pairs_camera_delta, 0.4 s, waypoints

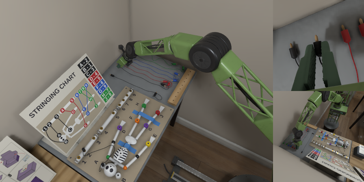R -121 -166 1307, -48 31 82, 58 -58 56, 12. Base. Camera 979, 0 -60 -80

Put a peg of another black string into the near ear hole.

position x=-10 y=+11 z=-140 rotation rx=-19.4 ry=+0.5 rz=+15.8 grip=-12
